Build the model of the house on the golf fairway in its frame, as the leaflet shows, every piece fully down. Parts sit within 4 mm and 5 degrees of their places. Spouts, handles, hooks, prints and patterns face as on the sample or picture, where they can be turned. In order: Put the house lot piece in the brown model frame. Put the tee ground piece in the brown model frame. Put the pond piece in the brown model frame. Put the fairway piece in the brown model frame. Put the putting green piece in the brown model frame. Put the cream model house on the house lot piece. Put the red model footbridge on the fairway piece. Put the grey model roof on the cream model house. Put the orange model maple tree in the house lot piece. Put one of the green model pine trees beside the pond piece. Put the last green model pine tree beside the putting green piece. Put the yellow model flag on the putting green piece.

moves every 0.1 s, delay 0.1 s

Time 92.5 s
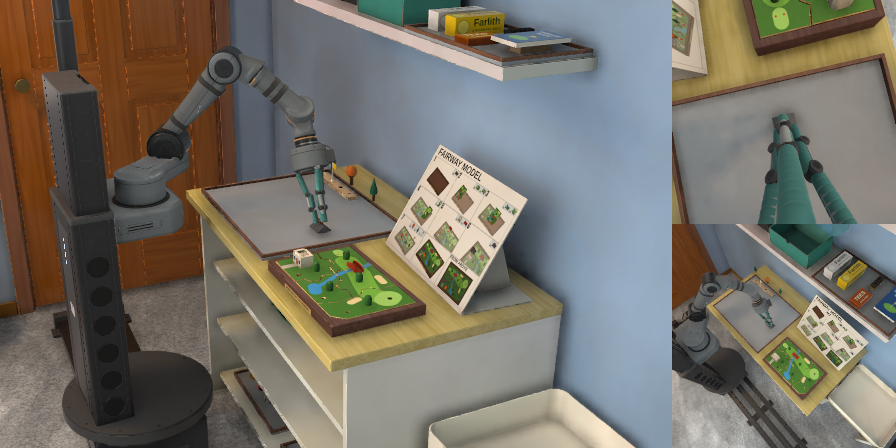C523 R490733806520589459441478422014e426635838

R500495499
R500488499
R499482497
R498475489
R497470479
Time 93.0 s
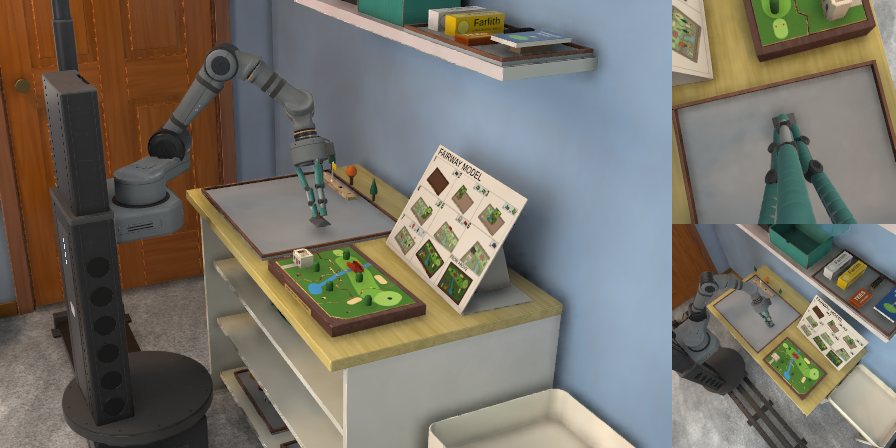C523 R490725804520589459441478422014e423632837

R495472466
R493477456
R492485449
R492491446
R492496445
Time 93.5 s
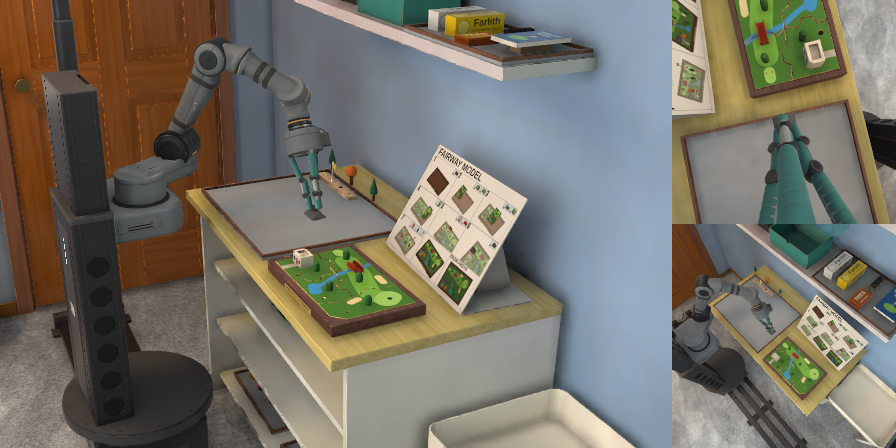C523 R487715783520589460441478422014e419628830

R491499445
R491501445
R492502447
R493505454500500499500
R494507462
